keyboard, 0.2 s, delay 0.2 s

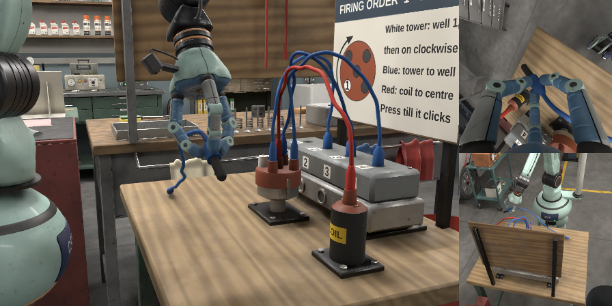R -28 126 636, 17 89 -42, -29 45 85, 16, tips 0 -14 144, 15 7 144, -15 7 144. Base. Camera 326, 0 21 98, 100 1 0

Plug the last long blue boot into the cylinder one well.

> a15 r47 w22 i8 e1 j3 x15
